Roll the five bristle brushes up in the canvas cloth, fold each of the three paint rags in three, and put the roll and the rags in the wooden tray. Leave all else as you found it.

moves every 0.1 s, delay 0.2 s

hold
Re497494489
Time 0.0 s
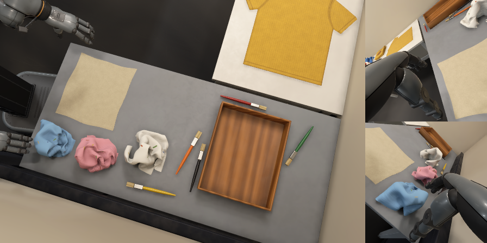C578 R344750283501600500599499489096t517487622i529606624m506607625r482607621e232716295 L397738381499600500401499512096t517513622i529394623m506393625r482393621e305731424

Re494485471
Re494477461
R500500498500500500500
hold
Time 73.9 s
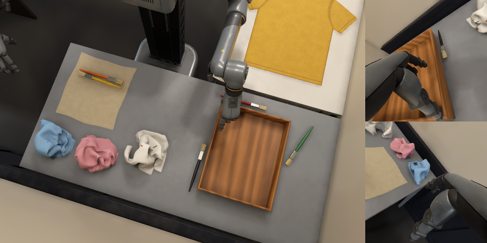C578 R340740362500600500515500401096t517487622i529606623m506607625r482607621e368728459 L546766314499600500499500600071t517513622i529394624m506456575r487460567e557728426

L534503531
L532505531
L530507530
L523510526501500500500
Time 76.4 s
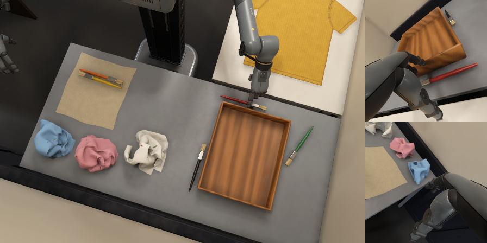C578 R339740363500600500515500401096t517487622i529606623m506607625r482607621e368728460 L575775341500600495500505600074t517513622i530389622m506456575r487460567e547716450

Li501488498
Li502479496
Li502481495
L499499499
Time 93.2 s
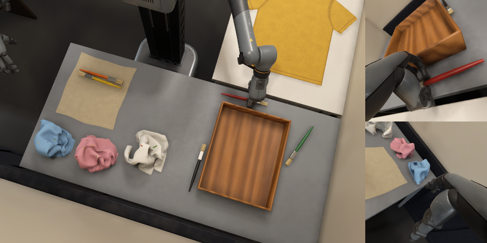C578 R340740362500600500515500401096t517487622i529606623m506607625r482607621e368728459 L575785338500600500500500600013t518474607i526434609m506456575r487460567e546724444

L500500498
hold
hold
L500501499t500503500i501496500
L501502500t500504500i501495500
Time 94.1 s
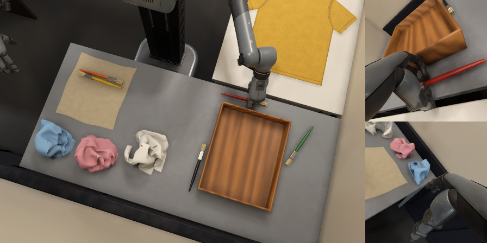C578 R340740362500600500515500401096t517487622i529606623m506607625r482607621e368728459 L576786338500600500500500600019t517478607i526429609m506456575r487460567e546724443

L500504500i500500501
L500502500
L500501500i500502500
hold
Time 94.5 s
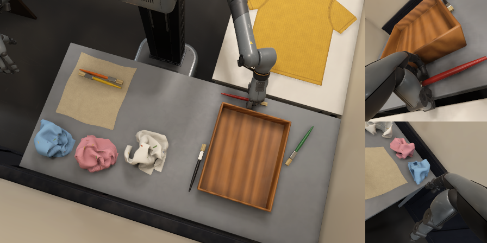C578 R340740362500600500515500401096t517487622i529606623m506607625r482607621e368728459 L576788337500600500500500600020t517478607i526428609m506456575r487460567e546725442

hold
L500501500
L500502500
L500504500
L500505500
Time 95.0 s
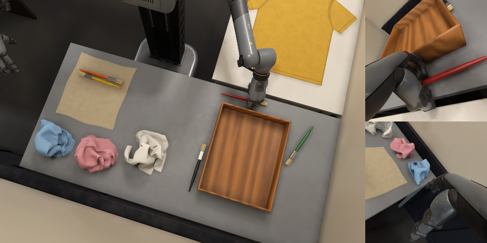C578 R340740362500600500515500401096t517487622i529606623m506607625r482607621e368728459 L576789337500600500500500600019t517478607i526429609m506456575r487460567e546725442

L500505500
L500505500
L500505500
hold
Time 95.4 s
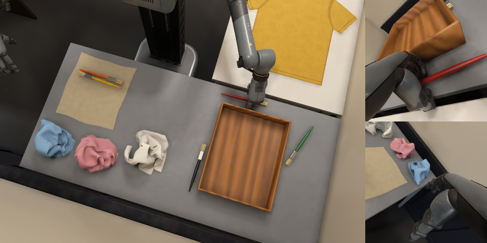C578 R340740362500600500515500401096t517487622i529606623m506607625r482607621e368728459 L576791337500600500500500600019t517478607i526429609m506456575r487460567e546725442

L500502501
hold
Lt500499501
Li500500501
Lt500498501i500502501
L501503501t500496500i500505500
Lt500496500
Lt500496500i500505500
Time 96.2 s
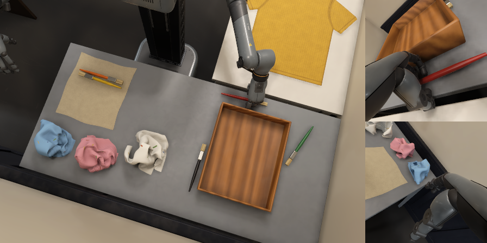C578 R340740362500600500515500401096t517487622i529606623m506607625r482607621e368728459 L576791337500600500500500600018t517477608i526430609m506456575r487460567e545726442

L500503501i500504500
Li500504500
Lt500498501i500504501
Lt500497501i500504501
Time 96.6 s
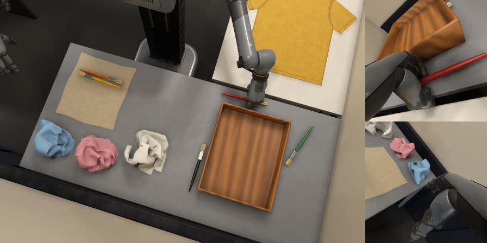C578 R340740363500600500515500401096t517487622i529606623m506607625r482607621e368728459 L576791338500600500500500600011t518474607i526436608m506456575r487460567e546726442

Lt500496501i500504501
Lt500496500i500505500
Li500505500
Lt500497500i500505500
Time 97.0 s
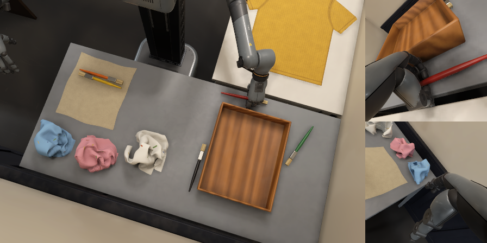C578 R340740363500600500515500401096t517487622i529606623m506607625r482607621e368728459 L576791338500600500500500600006t518471607i525440609m506456575r487460567e545726442

Lt500501500i500501499
Lt500498499i500502498m500500497r500500497
hold
Lt501497500i500504499m500500497r500500497
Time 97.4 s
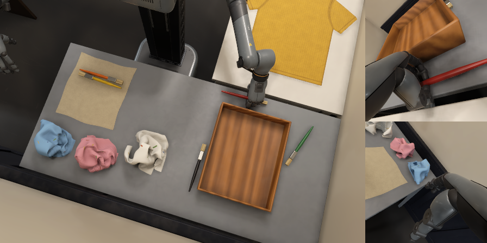C578 R340740362500600500515500401096t517487622i529606623m506607625r482607621e368728459 L576791337500600500500500600003t517469607i525444609m506456575r487460567e545726442

L501501501m500500497r500500497
L501500501
L501497501m500500497r500500497
L500494501
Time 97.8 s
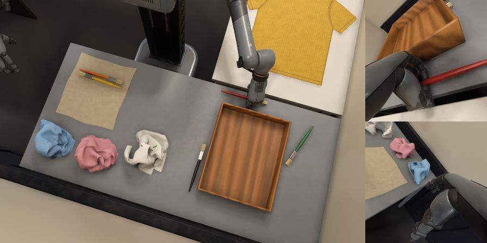C578 R340740362500600500515500401096t517487622i529606623m506607625r482607621e368728459 L576791338500600500500500600002t518469607i525444608m506456571r487460563e545726442

L500492501t500496499m500500497r500499498
L500492501e499500501
L500491500
L500491500m500500498r500499499
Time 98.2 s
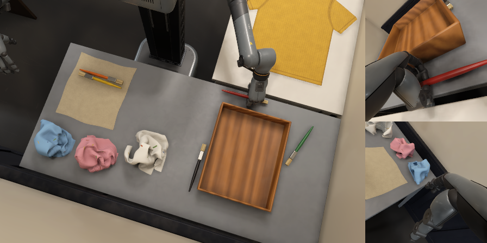C578 R340740362500600500515500401096t517487622i529606623m506607625r482607621e368728459 L576789338500600500500500600002t517469608i525444609m506456568r487460560e546725443

L500492500
L500493500
L500494501
L500496501
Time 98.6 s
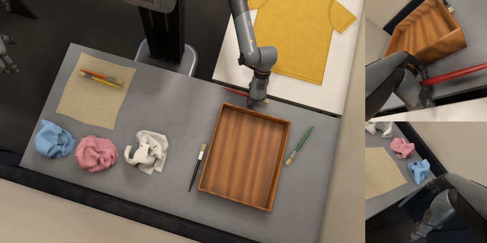C578 R340740362500600500515500401096t517487622i529606623m506607625r482607621e368728459 L576786338500600500500500600002t517468607i525444609m506456565r487458559e546724443

L500498500
hold
hold
L500494500
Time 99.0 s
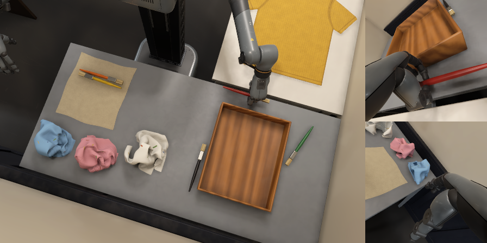C578 R340740362500600500515500401096t517487622i529606623m506607625r482607621e368728459 L576784338500600500500500600002t517468608i525444609m506456565r487458558e546724444

L500487500
L499480501
L498474500
L493475496
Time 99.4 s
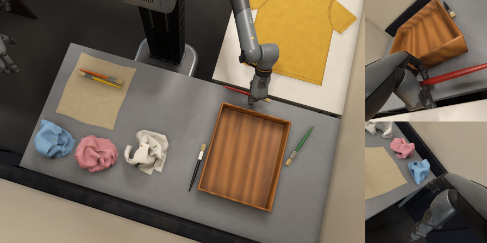C578 R340740362500600500515500401096t517487622i529606623m506607625r482607621e368728459 L576780338500600500500500600002t517468608i525444609m506456565r487458558e547723444

L488479491
L480486482
L472493475
L468496471
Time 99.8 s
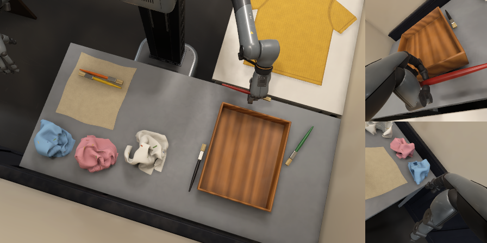C578 R340740362500600500515500401096t517487622i529606623m506607625r482607621e368728459 L572770336500600500500500600002t517468608i525444609m506456565r487458558e548721445

L467497471
L467497472
L467497473
L465497476
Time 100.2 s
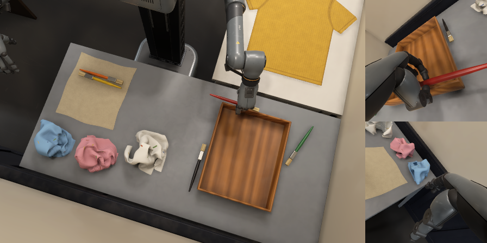C578 R340740362500600500515500401096t517487622i529606623m506607625r482607621e368728459 L558768323500600500500500600002t517468608i525444609m506456565r487458558e548728436

L462498481
L457500489
L453501496
L452501500
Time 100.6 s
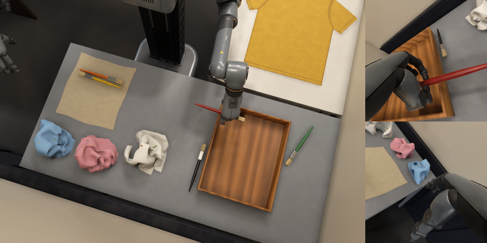C578 R340740362500600500515500401096t517487622i529606623m506607625r482607621e368728459 L542767313500600500500500600002t517468608i525444609m506456565r487458558e546735425

L451501501500501501500
L451501501e485507493
L452501501e494505491
L452502503t502496498r500500499e494505491
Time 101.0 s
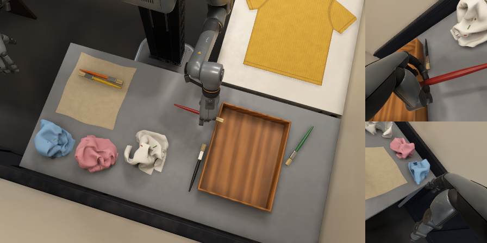C578 R340740362500600500515500401096t517487622i529606623m506607625r482607621e368728459 L521768313500600500501500600002t517468608i525444609m506456565r487458558e538740422

L453502506e489506493
L453503512e497503494
L454503517e498501497
L456504519e492502499
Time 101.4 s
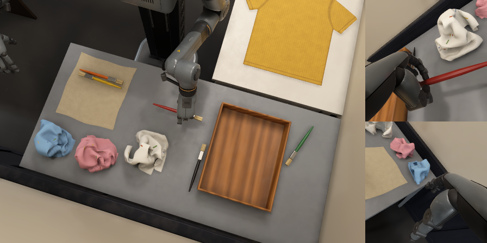C578 R340740362500600500515500401096t517487622i529606623m506607625r482607621e368728459 L499768314500600500501500600002t517468607i525444609m506456565r487458558e534742419

L456504519e496503493
L455504520e494503492
L456504520e493504489
L455503520e492505485
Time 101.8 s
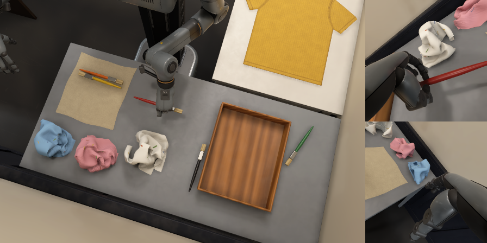C578 R340740362500600500515500401096t517487622i529606623m506607625r482607621e368728459 L479770322500600500501500600002t517468607i525444609m506456565r487458558e533743417

L456504519e491505481
L456504519e489505478
L458505518e490505472
L459506518e490504467
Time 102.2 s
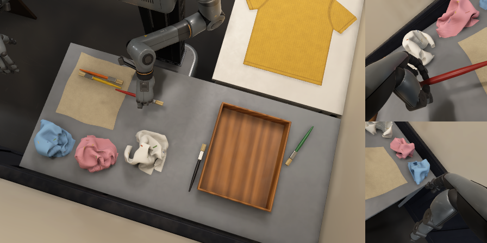C578 R340740362500600500515500401096t517487622i529606623m506607625r482607621e368728459 L459772331500600500501500600002t517468607i525444609m506456565r487458558e529745411

L461507517e487503468
L462508517e480502475
L461508517e473502487
L461507517e468501496
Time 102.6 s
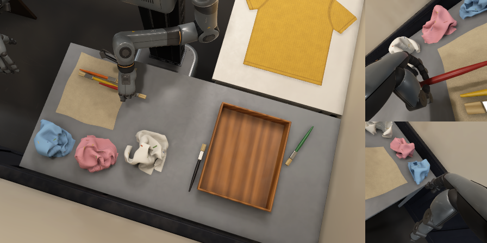C578 R340740362500600500515500401096t517487622i529606623m506607625r482607621e368728459 L443774338500600500501500600002t517468607i525444609m506456565r487458558e524747398

L461507517e468500499
L462508517e468498500
L465508515e472497494
L473510511e481497486
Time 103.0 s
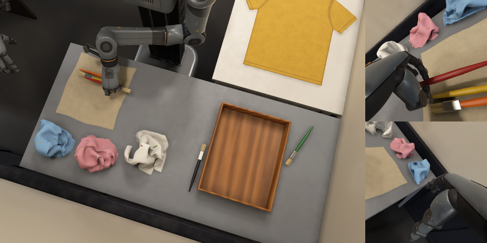C578 R340740362500600500515500401096t517487622i529606623m506607625r482607621e368728459 L424778346500600500501500600002t517468607i525444609m506456565r487458558e512748394

L483513508e489497483
L492512504e496498487
L497509501e499499491
L500505500e500499495
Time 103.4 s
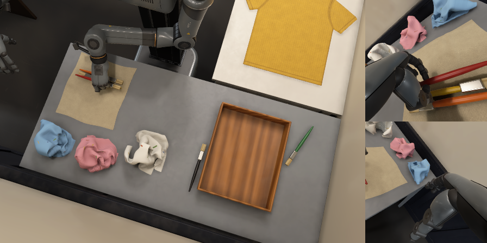C578 R340740362500600500515500401096t517487622i529606623m506607625r482607621e368728459 L413783351500600500501500600002t517468607i525444609m506456565r487458558e503746389

L500501500500500500500e500499498
Le499500500
hold
hold
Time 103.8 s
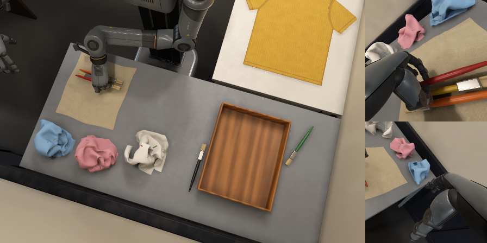C578 R340740362500600500515500401096t517487622i529606623m506607625r482607621e368728459 L413784351500600500501500600002t517468607i525444609m506456565r487458558e503746387

L500501500
L500503500
L500504501500501500500
L500505501500502500500
L500505500
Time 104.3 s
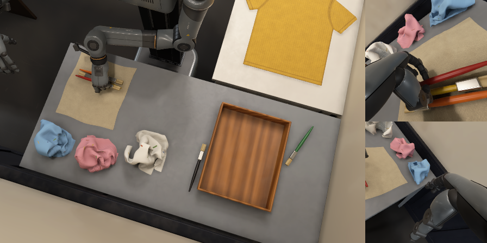C578 R340740362500600500515500401096t517487622i529606623m506607625r482607621e368728459 L413785351500600500501500600002t517468607i525444609m506456565r487458558e503746387

L500504500500501500500
hold
hold
hold
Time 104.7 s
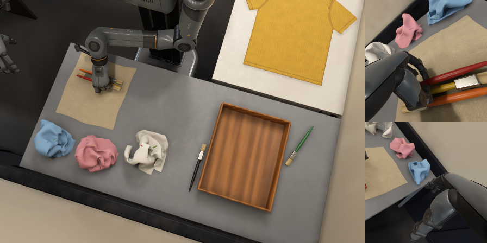C578 R340740362500600500515500401096t517487622i529606623m506607625r482607621e368728459 L413787351500600500503500600002t517468607i525444609m506456565r487458558e503746387

Lt501498499i500502499
Lt499500500i500501500
Lt500501500i500499500
Lt500502500i500498500
Li500497500
Lt500503500i500497500
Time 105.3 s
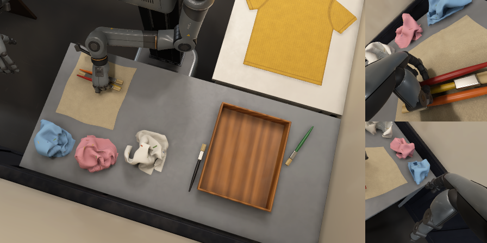C578 R340740362500600500515500401096t517487622i529606623m506607625r482607621e368728459 L413787351500600500503500600003t517469607i525444609m506456565r487458558e503746387

Lt500504500i501492500m500500504r500501503
Lt500502500m500500506r500501505
Lm500501507r500501505
Lm500500506r500501505
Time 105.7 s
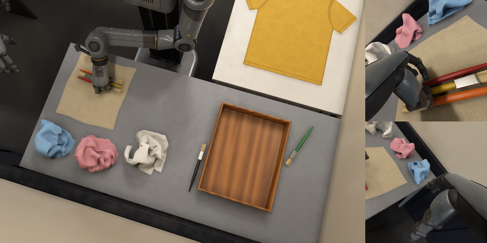C578 R340740362500600500515500401096t517487622i529606623m506607625r482607621e368728459 L413787351500600500503500600009t517473607i525439609m506456566r487458558e503746387

Lr500501504
Lr500500503
Lm500500501
Lr500500501
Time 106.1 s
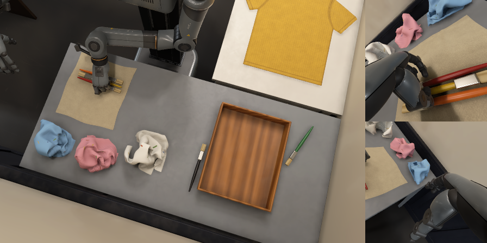C578 R340740362500600500515500401096t517487622i529606623m506607625r482607621e368728459 L412787351500600500503500600012t517473607i526434609m506456574r487460565e503746387

hold
L500497499t500502501i500498500
L501492499
L502486499t500501500
L504480498
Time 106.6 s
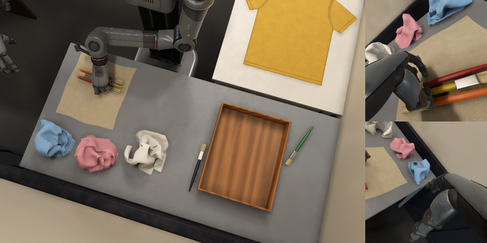C578 R340740362500600500515500401096t517487622i529606623m506607625r482607621e368728459 L413786351500600500503500600013t517474608i526433609m506456575r487460567e503746387

L510478494500499500500
L520480489500498500500
L530484484500497500500e521501495
L538487480500496499500e527501495
